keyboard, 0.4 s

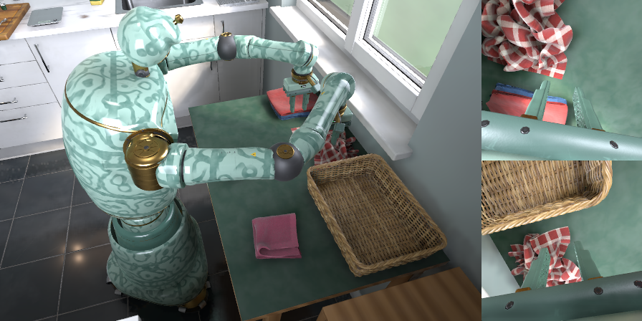R 265 704 748, 4 100 1, -97 4 -23, 37. L 199 711 941, 3 100 1, -97 4 -23, 36. Base. Camera 840, -1 72 69, 100 2 0

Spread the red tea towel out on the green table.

B 1 -4 1.0
